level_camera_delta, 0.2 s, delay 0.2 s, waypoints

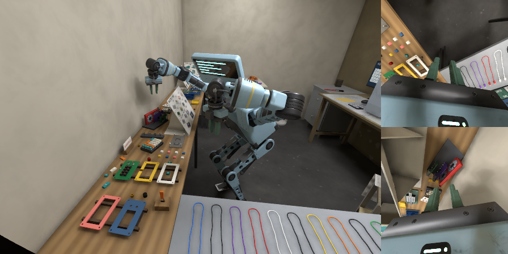R -273 356 1252, -11 96 26, -91 1 -41, 26. L 107 393 710, 1 100 0, 64 0 -77, 26. Base. Camera 645, 0 46 89, 100 1 0

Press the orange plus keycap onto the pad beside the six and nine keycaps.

R500500499500501500500 L500500500 B509519508
